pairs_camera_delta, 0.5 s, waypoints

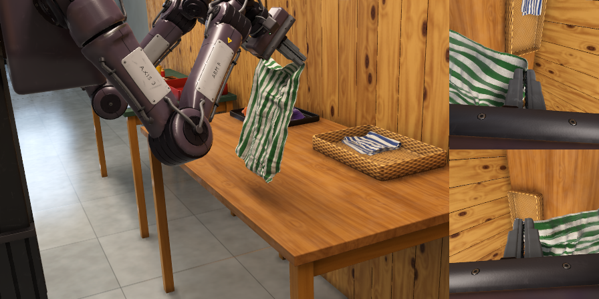R 171 -209 1243, 73 51 46, -57 82 -1, 2. L 83 -268 1452, 73 51 46, 57 -82 1, 3. Base. Camera 588, -6 -95 -30

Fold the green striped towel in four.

R: position x=+2 y=+0 z=-2 rotation rx=-0.4 ry=-0.5 rz=+0.4 grip=+2 | L: position x=+2 y=+0 z=-2 rotation rx=-0.2 ry=-0.1 rz=+0.3 grip=+1 | base forward=+2 left=-1 turn_left=+0.0
